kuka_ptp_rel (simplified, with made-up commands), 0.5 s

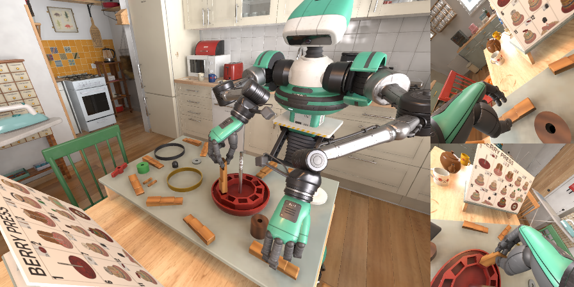R joints 81 8 -69 76 34 -101 82, 595 2 265, 0 1 -100, 89 -46 0, 3, tips 14 35 124, 23 53 126, 5 54 125, -10 42 56, -22 42 51. L joints 90 39 -98 71 59 -53 56, 672 236 160, 0 0 -100, -98 -18 0, 35, tips 15 -21 125, 24 -72 126, 6 -72 126, -10 -40 66, -21 -39 59. Torso joints 280. Base. Camera 978 359 595, -62 -64 -45, -71 71 -3

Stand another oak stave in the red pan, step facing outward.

R: PTP_REL {A1 -0.13, A2 -0.30, A3 -0.54, A4 0.10, A5 -1.01, A6 -0.66, A7 1.40}
R: GRIP(0.0)
L: PTP_REL {A1 -0.58, A2 0.02, A3 -0.04, A4 -0.20, A5 -0.16, A6 0.77, A7 -0.36}
L: GRIP(35.3)
